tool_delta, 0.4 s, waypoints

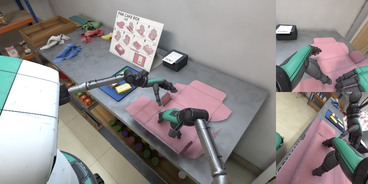R 73 695 442, -1 100 3, -65 -3 76, 96, tips 16 -13 122, 21 105 124, 4 106 125, -13 107 122, -28 104 102. L 85 642 591, 50 71 -50, -71 0 -71, 96, tips 15 14 122, 21 -106 124, 4 -106 125, -12 -107 122, -28 -105 102. Base. Camera 1510, -7 71 70, 99 10 0

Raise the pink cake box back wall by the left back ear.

R501498518503502501492t504505502i500500500m497500501r500499500l500500500 L487518512501500500500t500498501i500500500m500500499r500500500l500500500 B500500500
